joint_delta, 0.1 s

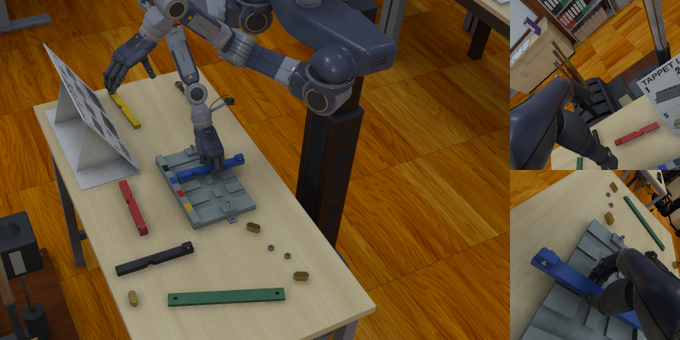R joints 18 97 -145 113 2 -8 77, 297 -27 892, 1 -3 -100, 1 100 -3, 11, tips 15 38 124, 24 64 125, 6 64 124, -10 43 56, -22 42 51. L joints -63 92 44 74 -73 -97 -4, 531 -39 1281, 0 0 -100, -100 0 0, 96, tips 15 12 123, 21 -106 124, 4 -106 125, -13 -107 122, -28 -104 102. Torso joints 663. Base. Camera 927 1320 2307, -36 -62 -69, -89 46 5

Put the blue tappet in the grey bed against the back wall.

R494507499491510523507489t503526489i498488496m499488494r500499500l501500500 L500499500501500500500500 B500500500
